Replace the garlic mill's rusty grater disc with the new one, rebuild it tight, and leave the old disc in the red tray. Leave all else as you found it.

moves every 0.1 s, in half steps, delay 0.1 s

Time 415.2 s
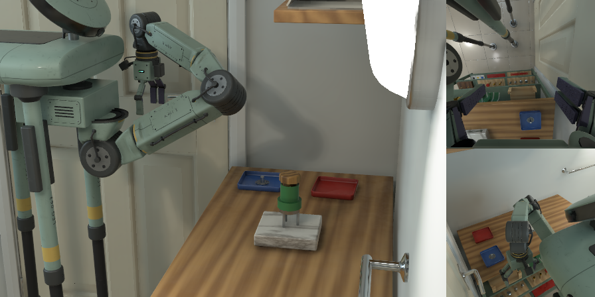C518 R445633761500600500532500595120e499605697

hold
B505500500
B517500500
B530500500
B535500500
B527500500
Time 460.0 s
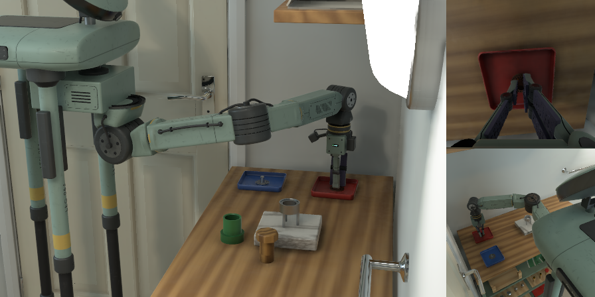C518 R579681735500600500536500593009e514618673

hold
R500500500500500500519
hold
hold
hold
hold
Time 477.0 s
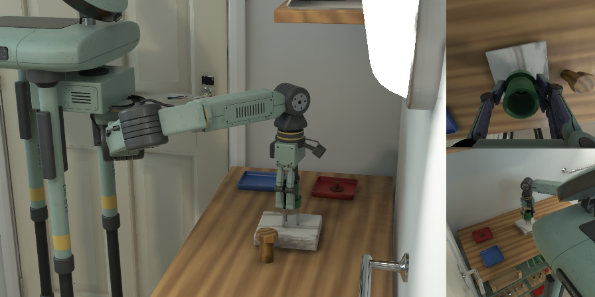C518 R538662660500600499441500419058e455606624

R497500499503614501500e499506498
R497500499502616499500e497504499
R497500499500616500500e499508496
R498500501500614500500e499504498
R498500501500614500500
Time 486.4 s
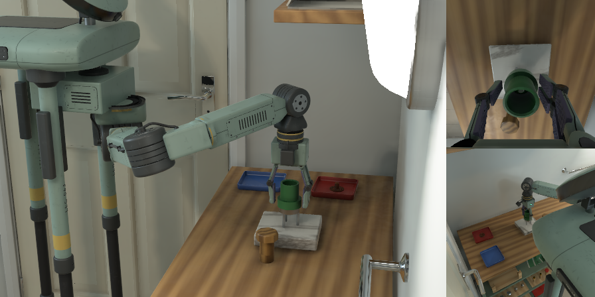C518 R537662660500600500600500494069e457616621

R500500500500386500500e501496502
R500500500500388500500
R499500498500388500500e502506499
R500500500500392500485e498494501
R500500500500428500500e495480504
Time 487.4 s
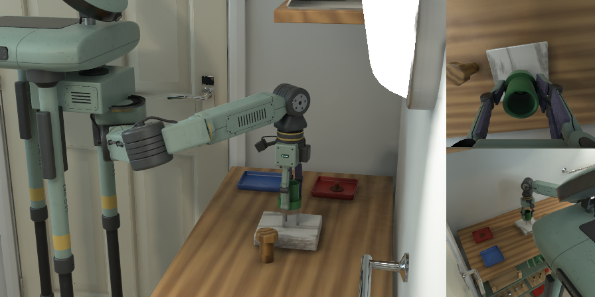C518 R537662660500600501541500591058e456614621

R501502497500610500500
R499502498500618500500
R499502498498616501500
R499502498498618501500e496478506
R499502498500620500500e499492503
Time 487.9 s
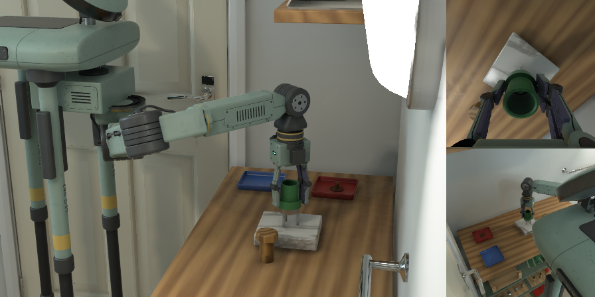C518 R537662660500600500598500518058e455607623

R499502498500618500500e499494503
R499502496500620500500e500502500
R499502496500620500500
R497502497500620500500e501508497
R497502499501616502500
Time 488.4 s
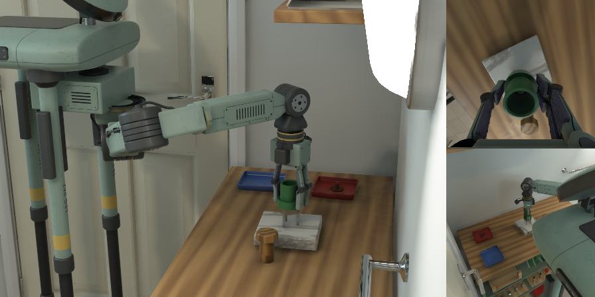C518 R538662660501600500566500425058e455606624

R497502499501618502500e501496502
R497502499501616502500e502502499
R497502499501620502500
R497502499501620502500e501508497
R497502499503618501500e499506498
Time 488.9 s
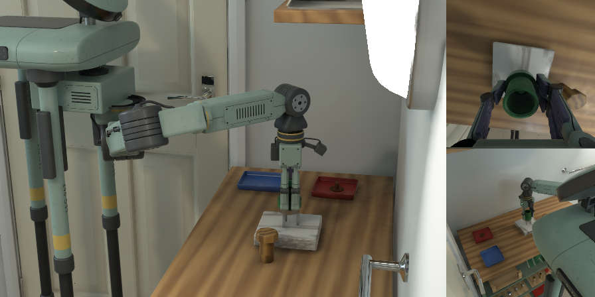C518 R538662660500600500469500405058e455605624

R497502499502618499500e499508496
R496502499502618499500e497502499
R498502501502616499500e497500499
R498502501502618499500e499506498
R498502501502616499500
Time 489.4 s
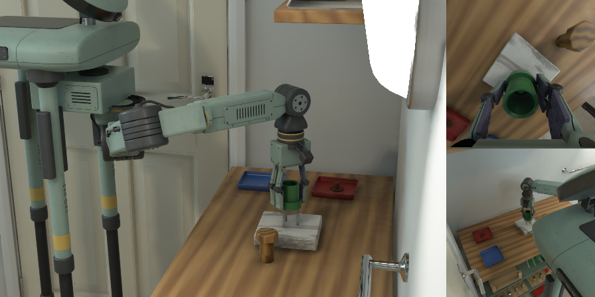C518 R537662660500600500403500478058e455606624

R498502501502616499500e497502499
R498502501500612500500e501506497
R498502501500572500500
R500502500500528500500
hold
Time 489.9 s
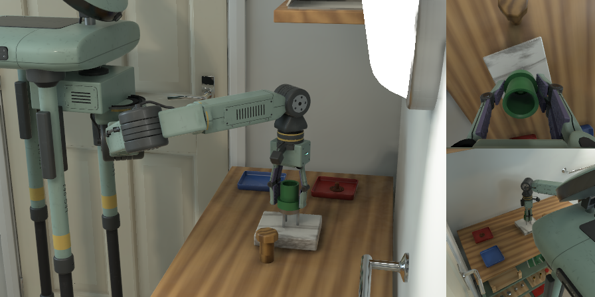C518 R537662660500600500417500557058e455606624

hold
R500502500500494500511
R500502500500484500500
R500500500500448500500
R501498502500410500500
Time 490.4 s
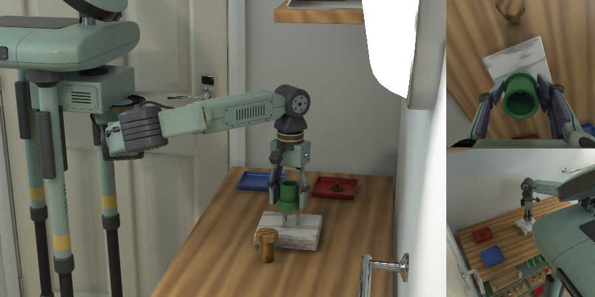C518 R537663660500600500414500550068e455607623

R500500500500392500500
R500500500500386500500
R500500500499384498500e510538492
R500500500500384500500
R500502500500386500500
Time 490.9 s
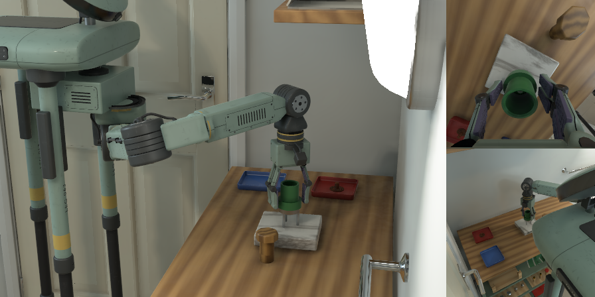C518 R537662660500600500409500457069e457616621

R500500500500386500500e498494501
R500500500498386501500
R500498500498386501500e502502499
R501502502500384500500e498496501
R500500500500386500500
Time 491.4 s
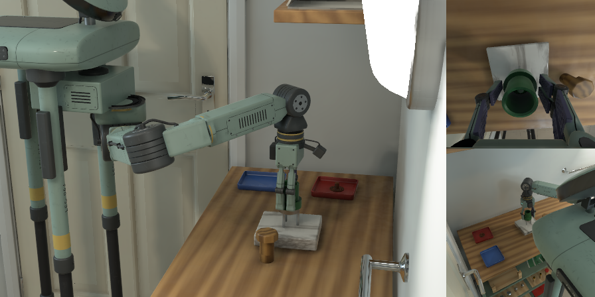C518 R537663660500600500489500401069e457616621

R499498498500386500500
R500500500500384500500e500500500
R500502500500386500500
R500500500500388500500e502506499
R500500500500386500500e498494501
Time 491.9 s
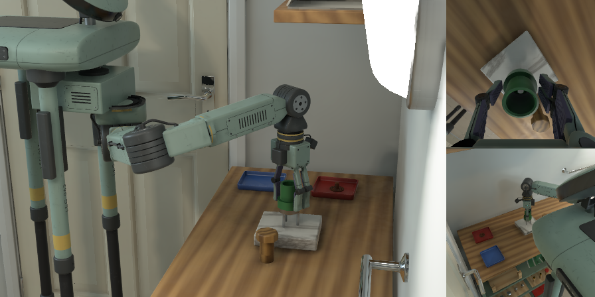C518 R537663660500600500578500438069e457618621

R500500500500386500500
R498498501500386500500e502506499
R500502500500386500500e496492501
R501500497498388501500
R500498500498388501500
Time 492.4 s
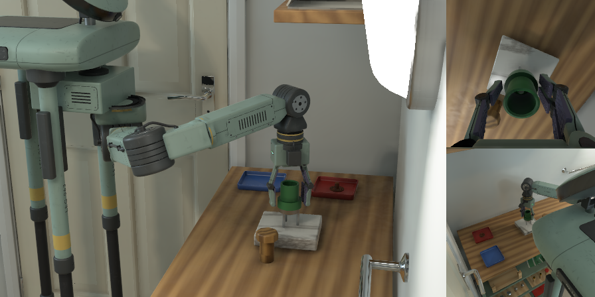C518 R537663660500600500594500534069e457616621

R501500502500386500500e498496501
R500502500500394500485e496490501
R499500498500428500500
R500500500500464500500
hold
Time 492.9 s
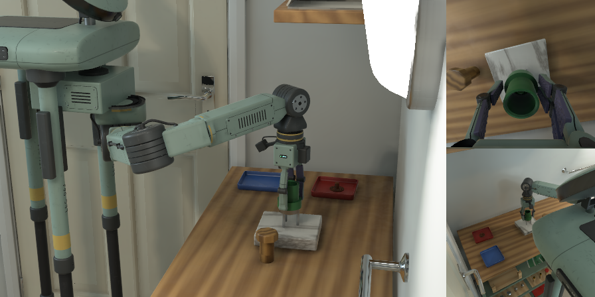C518 R537663660500600500538500592060e457617621

R500500500500506500500
R500500500500542500500
R500500500500582500494
R499500498500604500500
R499500498500608500500
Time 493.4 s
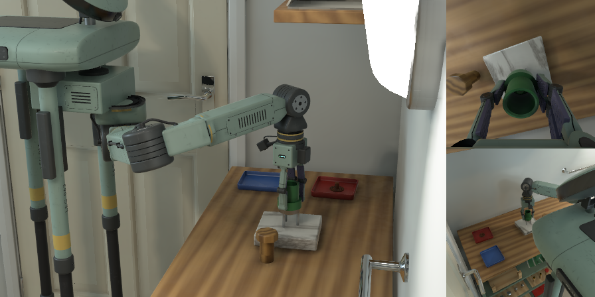C518 R537663660500600500568500573058e456614622

R499500498500608500500e491462510
R500500500500608500500
R500500500500606500500
R499500498500606500500e498494501
R499500498500608500500
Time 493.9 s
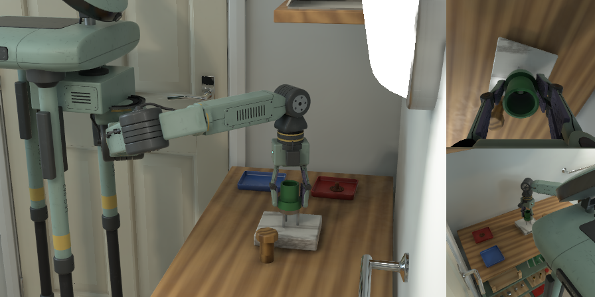C518 R537663660500600500599500487058e455606624

R499500498500610500500e498496501
R499500498500608500500e499506498
R499500498500608500500
R499500498500606500500e501508497
R499500498500608500500e501506497
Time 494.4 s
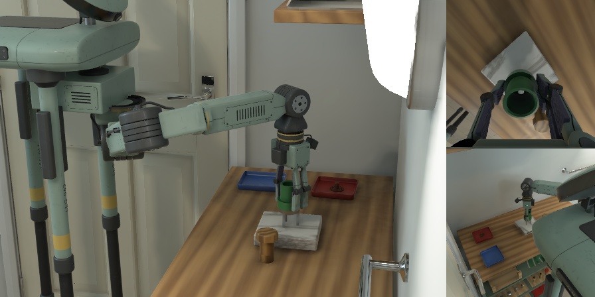C518 R537663660500600500546500411058e455606624

R499500498500608500500e500500500
R497500499500606500500e500502500
R499500498500608500500
R497500499500606500500e500500500
R497500499500608500500e501506497
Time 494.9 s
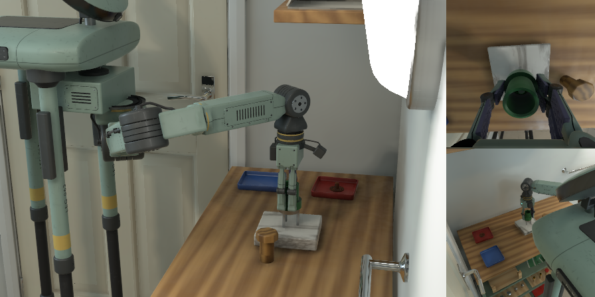C518 R537663660500600500454500411058e455606624

R497500499502608499500
R497500499502596499500e499504498
R497500499500582500500e501512496
R497500499500568500500
R497500499500554500500
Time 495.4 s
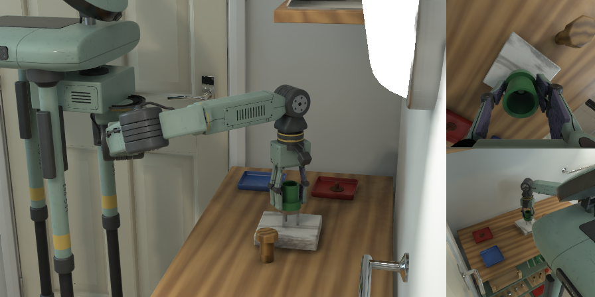C518 R537663660500600500403500475058e455607623

R497500499500532500500
hold
hold
R500500500500500500500
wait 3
R500500500500500500514
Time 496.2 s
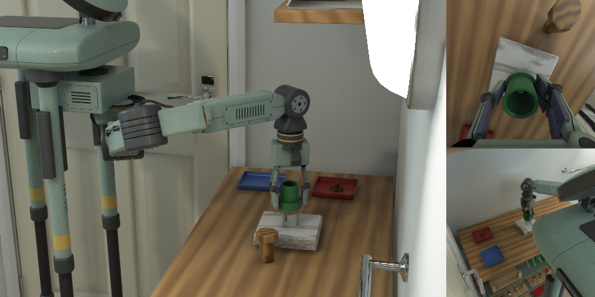C518 R537663660500600500400500493058e455606624

hold
hold
hold
hold
hold
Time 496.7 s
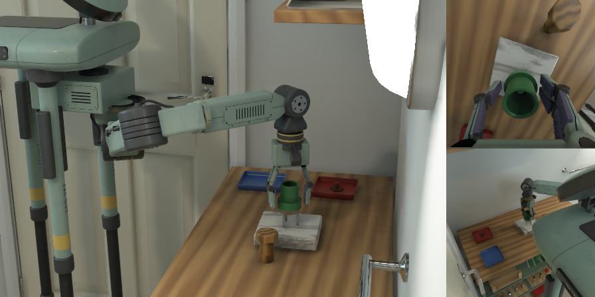C518 R537663660500600500400500493072e455606624

R498474501501502502500
R498446501
R498426501
R497426499500500500496
R491438482
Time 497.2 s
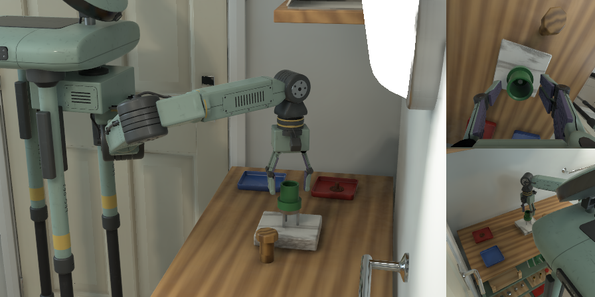C518 R537650660500600500400500494071e454600626

R482462462
R468484433
R455496410
R449510397
R450526401
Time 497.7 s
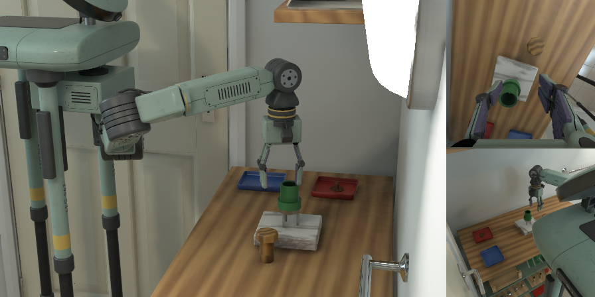C518 R528645642500600500400500494068e441600623

R459552419e448542478
R470572441
R484568467
R494550489
R499526498
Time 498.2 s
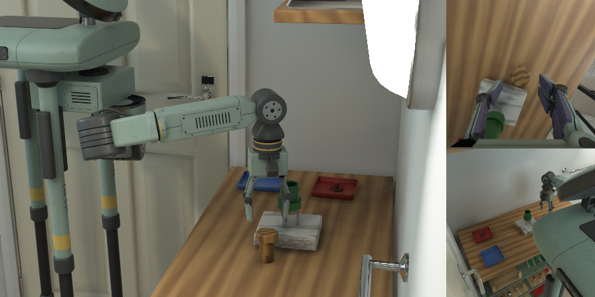C518 R521660629500600500400500494068e432610619

R500510500
hold
hold
R500524500
R500548500
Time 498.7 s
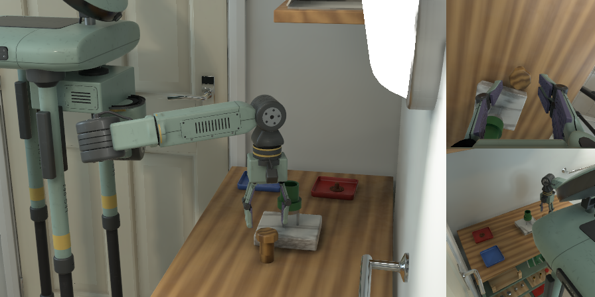C518 R521663629500600500400500494068e432611619

R500558500
R499554498
R500532500
hold
hold
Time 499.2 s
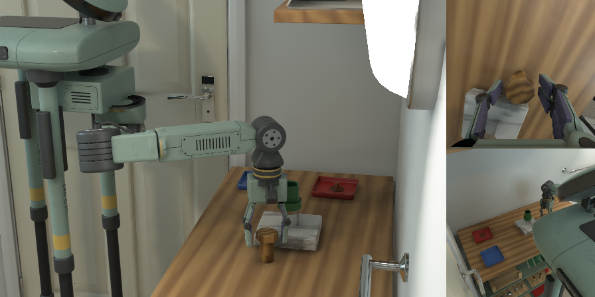C518 R521673629500600500400500494068e432615617

R500498500500500500470
hold
R500500500
hold
hold
hold
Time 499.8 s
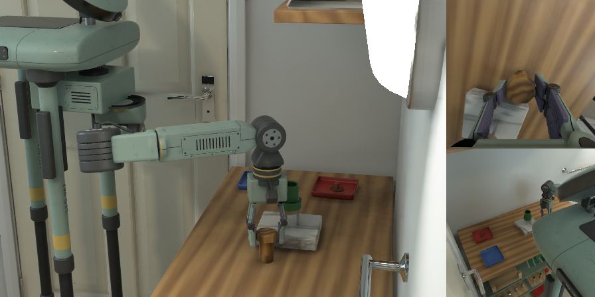C518 R521673629500600500400500494050e432615617

hold
hold
hold
hold
R500480500
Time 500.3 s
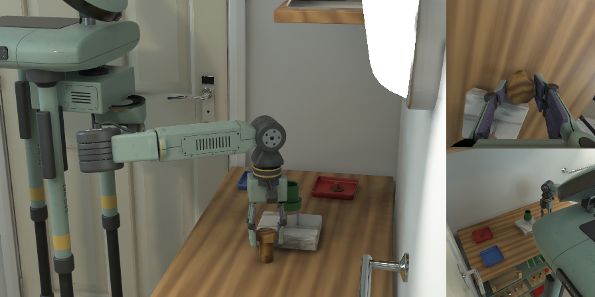C518 R521673629500600500400500494049e432615617

R500458500
R500430500
R500414500
R502398506
R508394516
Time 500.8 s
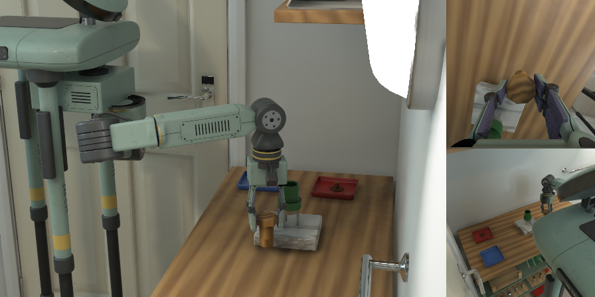C518 R521658628500600500400500494049e432607620

R520396538e530454519
R529408558
R541432579500500500500
R547454591
R549478595
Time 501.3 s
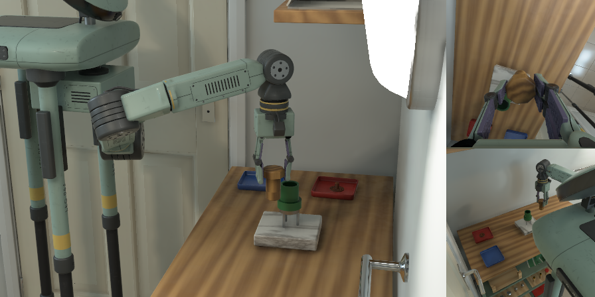C518 R528635642500600500400500494049e444595626

R545494592e565498517
R534506571e556522503
R522512545e540524499
R511510519
hold
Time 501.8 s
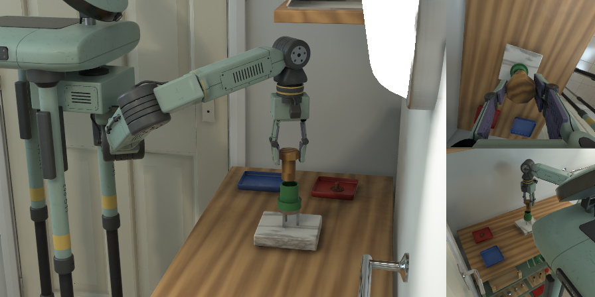C518 R537635660500600500400500494049e456597628

hold
hold
R499514498
R499528498
R499540498
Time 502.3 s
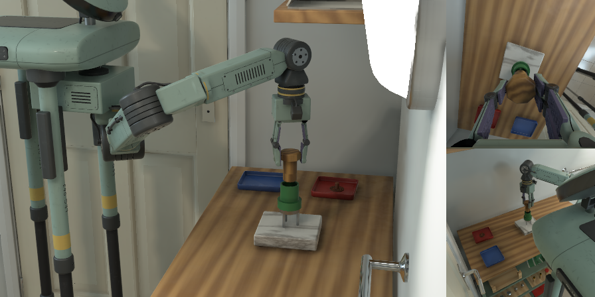C518 R537637660500600500400500494049e456598627

R500544500
R500546500
R500542500
R500528500
R500516500
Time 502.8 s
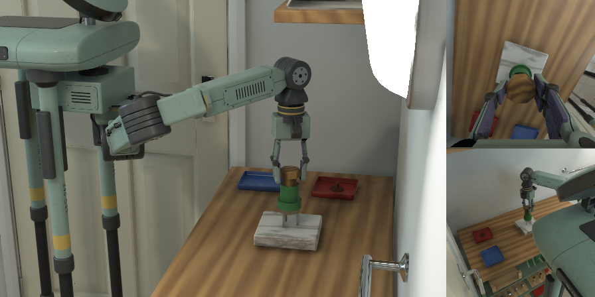C518 R537648660500600500400500494049e455602625

hold
hold
hold
R500500500500500500519
hold
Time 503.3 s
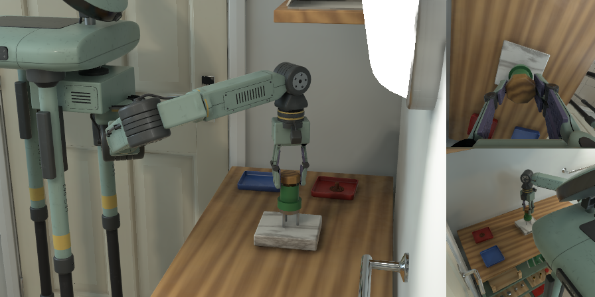C518 R537649660500600500400500494049e455603625

hold
hold
hold
hold
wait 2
R500468500500500500532
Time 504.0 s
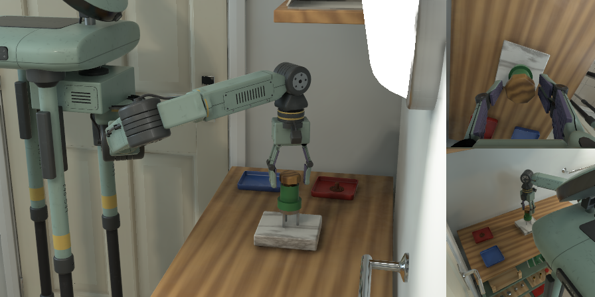C518 R537649660500600500400500494068e455603625

R497438499
R488430496
R471442491
R446458479e451492492
R422472471e428502483
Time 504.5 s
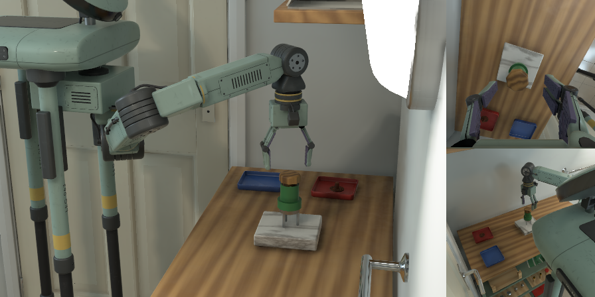C518 R534636658500600500400500494094e450597626

R404482464
R403490465
R405496466
R415498469
R434498477
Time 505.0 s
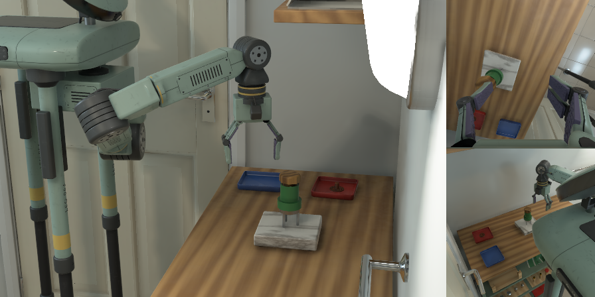C518 R510632650501600500400501494100e426600623

R456498484
R480500492
hold
R500500500
hold
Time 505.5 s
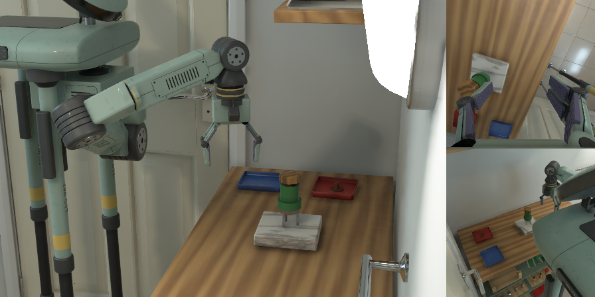C518 R502632647500600500400500494100e421602623

hold
hold
hold
hold
hold
